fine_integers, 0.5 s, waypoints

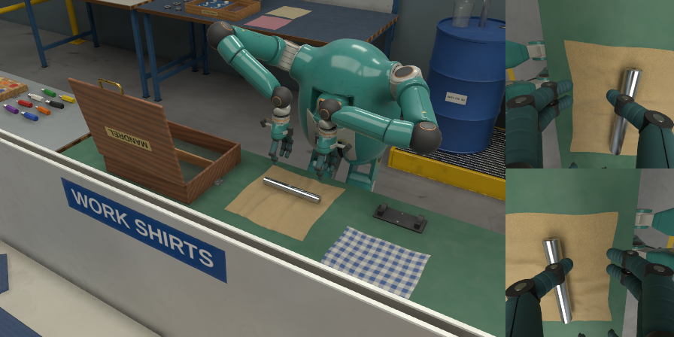R 349 -92 71, 0 0 -100, -100 1 0, 42, tips 0 -30 145, 12 29 147, -12 29 146. L 347 83 69, -1 0 -100, 100 -2 -1, 42, tips 0 30 146, 12 -29 147, -12 -29 147. Base. Camera 1605 608 983, -70 -45 -56, -54 84 -2
34934,-9205,7092,-22062,22357,-20,4243,0,-3022,14530,1151,2933,14654,-1151,2929,14642,34666,8336,6937,-22434,-21908,72,4237,0,3029,14560,1152,-2919,14668,-1151,-2918,14667,0,0,0

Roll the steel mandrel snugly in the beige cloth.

34022,-9367,7183,-22111,22385,56,4306,0,-3069,14509,1152,2942,14647,-1151,2939,14636,33655,8821,7012,-22381,-21873,120,4250,0,3025,14566,1151,-2856,14693,-1151,-2985,14624,6,-17,-1
